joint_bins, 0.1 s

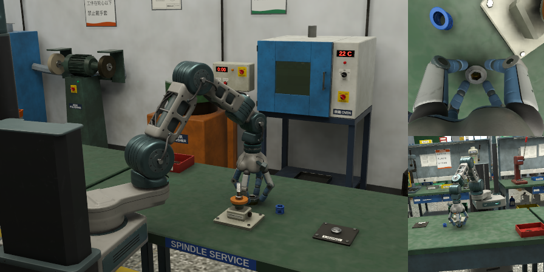R joints 34 -2 29 104 0 47 -116, 528 -305 30, 0 0 -100, 12 99 0, 54, tips 0 -37 157, 38 0 157, 0 36 158, -35 0 158. Torso joints 559. Base. Camera -1013 -762 678, 89 37 -26, 37 -93 -2

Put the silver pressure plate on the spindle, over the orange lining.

128 128 128 128 128 128 128 72 128 129 128 127 128 128 128 127 128 129 128 128 128 128 128 128
